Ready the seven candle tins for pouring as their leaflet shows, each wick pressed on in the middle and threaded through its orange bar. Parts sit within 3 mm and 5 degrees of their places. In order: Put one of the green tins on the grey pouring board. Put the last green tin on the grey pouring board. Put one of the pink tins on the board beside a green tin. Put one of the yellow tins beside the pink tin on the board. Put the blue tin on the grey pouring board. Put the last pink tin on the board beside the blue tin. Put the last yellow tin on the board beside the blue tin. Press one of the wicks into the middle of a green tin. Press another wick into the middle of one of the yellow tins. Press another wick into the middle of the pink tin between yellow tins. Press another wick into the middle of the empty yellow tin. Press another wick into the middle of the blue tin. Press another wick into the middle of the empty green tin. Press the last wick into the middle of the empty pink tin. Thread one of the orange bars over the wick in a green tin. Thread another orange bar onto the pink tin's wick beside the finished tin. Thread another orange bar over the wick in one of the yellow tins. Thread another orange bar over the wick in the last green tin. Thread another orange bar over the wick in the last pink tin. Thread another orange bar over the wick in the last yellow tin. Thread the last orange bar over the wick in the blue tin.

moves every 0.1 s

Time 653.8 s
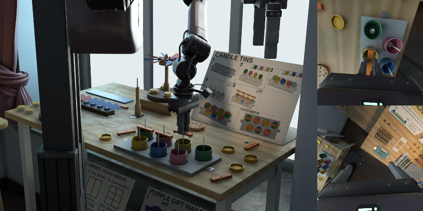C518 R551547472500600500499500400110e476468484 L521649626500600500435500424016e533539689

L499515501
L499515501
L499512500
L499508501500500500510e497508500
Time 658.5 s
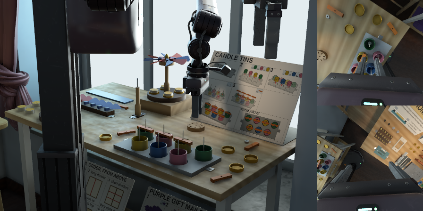C518 R551547472500600500499500400110e476468484 L531628613500600500468500405026e539532681

L519501468500482500500e515495464
L518508469500482500500
L517514469500482500500
L515519471500482499500
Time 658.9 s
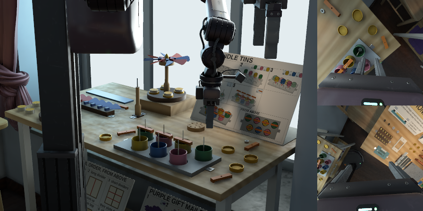C518 R551547472500600500499500400110e476468484 L540632597499600501500501400026e544533666

L514522472500482499500
L512525474499482499500
L510528477499482499500
L508531480500483500500
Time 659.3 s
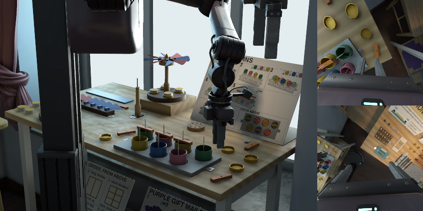C518 R551547472500600500499500400110e476468484 L546645585499600500527500404026e545542653

L506531484500484500500
L504529488499485499500
L502523492499488499500
L500516496500492499500
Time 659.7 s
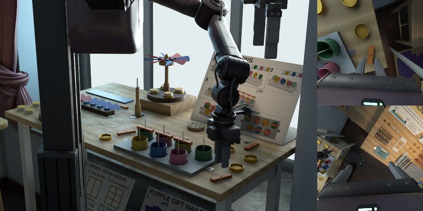C518 R551547472500600500499500400110e476468484 L548657580500600500547500412026e542552646

L500507499
hold
hold
hold
L499500501
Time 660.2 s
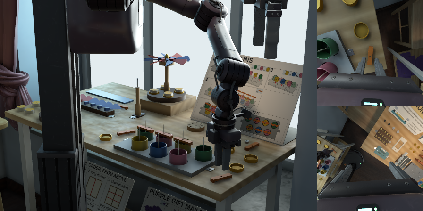C518 R551547472500600500499500400110e476468484 L548658580500600500548500412026e541553645

hold
L499505501
L499515501
L499520501
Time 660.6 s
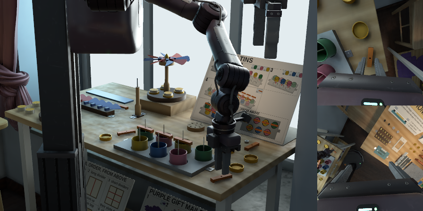C518 R551547472500600500499500400110e476468484 L548661580500600500548500412026e540555644

L499518501
L499511501499499500500
hold
hold
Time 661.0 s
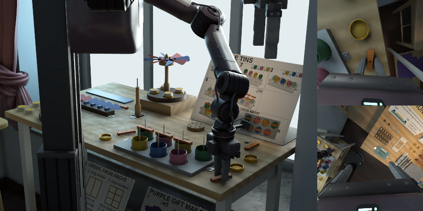C518 R551547472500600500499500400110e476468484 L548667580500600500549500413026e539558643

L499499501
L499499501500500500486
hold
hold
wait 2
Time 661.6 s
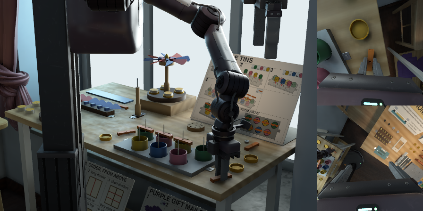C518 R551547472500600500499500400110e476468484 L548667580500600500549500413016e539557643

hold
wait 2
L499493501500502500500
L499485501500505500500
L499478502500509500500
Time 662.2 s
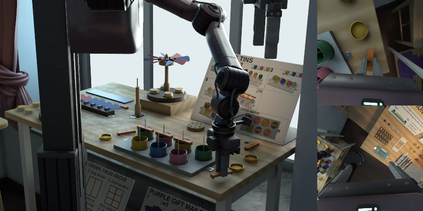C518 R551547472500600500499500400110e476468484 L548662580500600500544500410016e540556643

L498475503500513500500
L497473505500516500500
L496473507500517500500
L496473510500517500500
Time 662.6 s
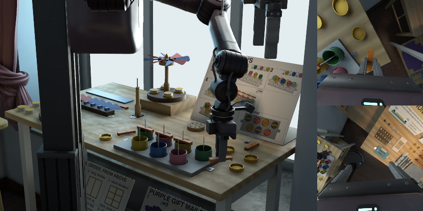C518 R551547472500600500499500400110e476468484 L547651582500600500520500402016e543548647

L495474512500517500500
L493476515500517500500
L491478517500517500500
L490481519500517500500
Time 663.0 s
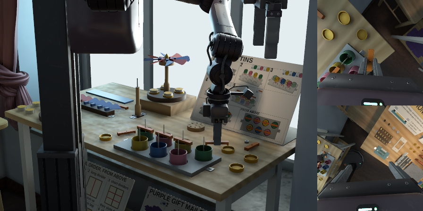C518 R551547472500600500499500400110e476468484 L544640589500600500494500400016e545540654

L490483521500517500500
L489486523501516500500
L488489523501516500500
L487494523500516501500
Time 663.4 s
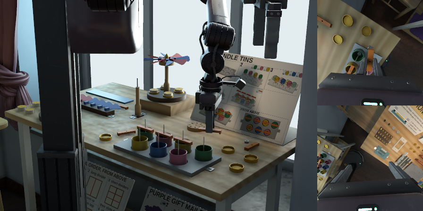C518 R551547472500600500499500400110e476468484 L539635598500600500469500405016e545534663

L486499524500516501500
L487504524500516500500
L488509522500516500500
L490513519500515500500
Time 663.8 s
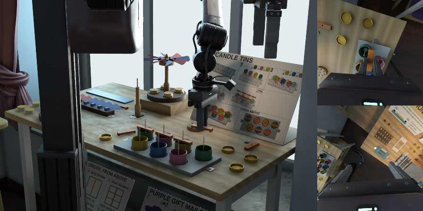C518 R551547472500600500499500400110e476468484 L534638608500600500446500416016e543532671

L492515516500513500500
L495513511500510500500
L497509507500507500500
L498504504
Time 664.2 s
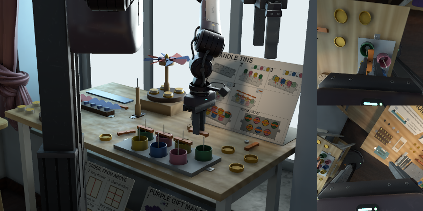C518 R551547472500600500499500400110e476468484 L532643612500600501435500424016e542534674

L498501502
hold
hold
L505500501
L511500501
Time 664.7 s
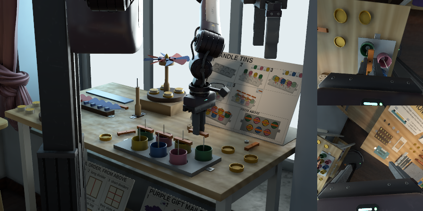C518 R551547472500600500499500400110e476468484 L533643612500600501435500424016e542534674

L511501501
L507503501
L503504501
L500504501
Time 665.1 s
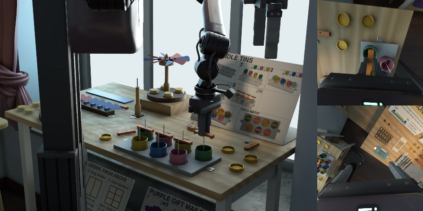C518 R551547472500600500499500400110e476468484 L537644612500600501435500424016e542534674

L498504501
L498504501
L499505501
L500505501
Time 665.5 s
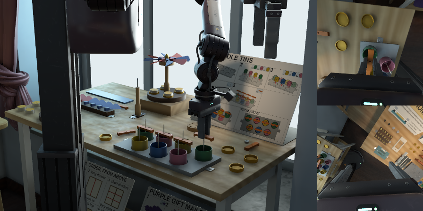C518 R551547472500600500499500400110e476468484 L537646612500600500435500424016e542536674

L500503501
hold
hold
L498505501
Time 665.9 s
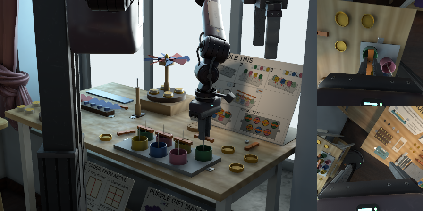C518 R551547472500600500499500400110e476468484 L537647612500600501435500424016e542536673

L498512501
L499515501
L500515501
L499512501e501505494
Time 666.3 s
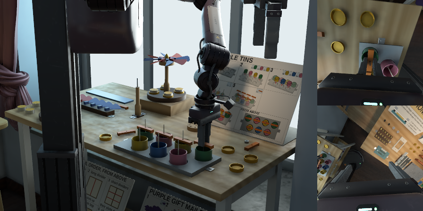C518 R551547472500600500499500400110e476468484 L537654612499600501435500424016e541540672

L499507501500500500510
L500503500500500500506
hold
L499500501
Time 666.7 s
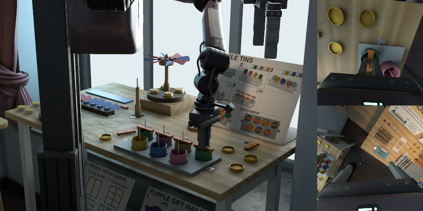C518 R551547472500600500499500400110e476469484 L537656612499600501435500424016e542540671

hold
hold
hold
hold
L499493501
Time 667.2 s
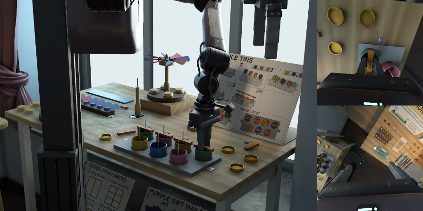C518 R551547472500600500499500400110e476469484 L537656612499600501435500424022e542541671

L499487501499500499478
L499490501
hold
hold
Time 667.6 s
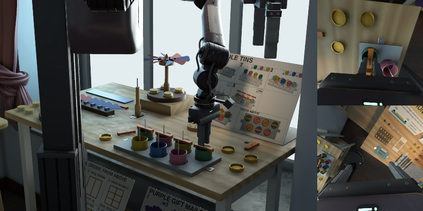C518 R551547472500600500499500400110e476469484 L537652612500600500435500424010e542539672

hold
hold
hold
hold
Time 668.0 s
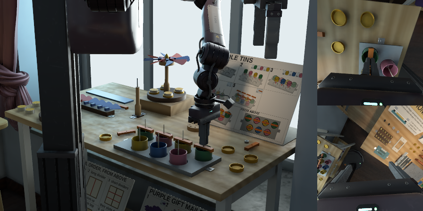C518 R551547472500600500499500400110e476469484 L537652612500600500435500424002e542539672

L499498501
hold
L500501501
L499504501
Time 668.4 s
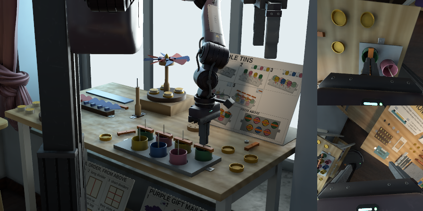C518 R551547472500600500499500400110e476469484 L537652612500600500435500424002e542539672

L499504501
L499503501500500500518
hold
hold
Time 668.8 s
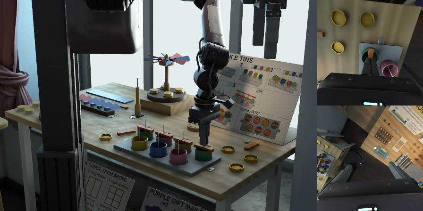C518 R551547472500600500499500400110e476469484 L537652612500600500435500424004e542539672

hold
L499500501
hold
hold
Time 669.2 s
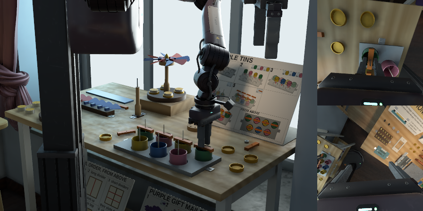C518 R551547472500600500499500400110e476469484 L537653612500600500435500424020e542539672

hold
hold
L499489501
L499478501500500500506
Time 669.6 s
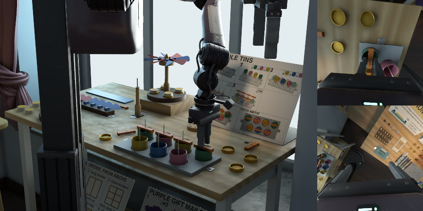C518 R551547472500600500499500400110e476469484 L537651612500600500435500424020e542538672

L500471502500497500500
L501469502500493500500
L505471504500488500500
L510474508500484500500
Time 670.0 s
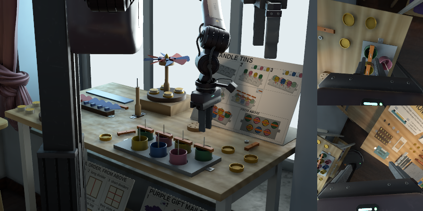C518 R551547472500600500499500400110e476469484 L538638613500600500444500417026e541531677

L515477511500482500500
L520480513500482500500
L523485516500482501500
L524489517500482500500e495490510
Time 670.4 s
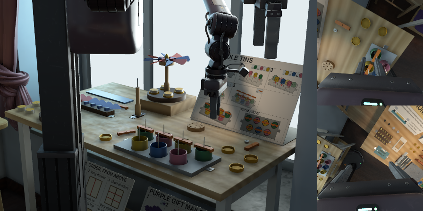C518 R551547472500600500499500400110e476469484 L547630618500600500469500405026e538527684

L525494517500482500500
L526498517500482500500
L526503517500482500500
L525507517500482500500
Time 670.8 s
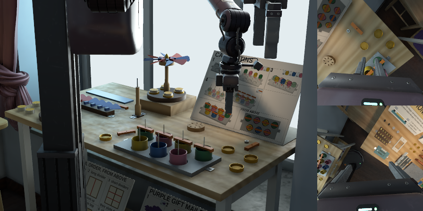C518 R551547472500600500499500400110e476469484 L559629626500600500496500400026e536525687

L525510517500482499500
L524513516500482499500
L522516515500482500500
L520518515500482500500
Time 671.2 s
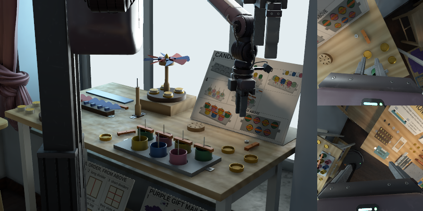C518 R551547472500600500499500400110e476469484 L570635633499600500525500403026e536529688

L519520514500482499500
L518522513500482499500
L515524512500482500500
L512526511500482500500
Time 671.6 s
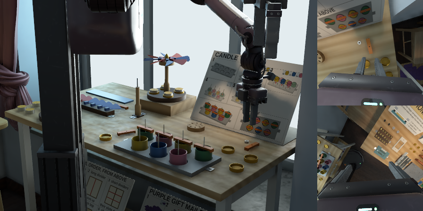C518 R551547472500600500499500400110e476469484 L578645638499600500551500414026e536536685

L509527508500482499500
L506525507500484499500
L503519505500488499500
L501513504500492500500
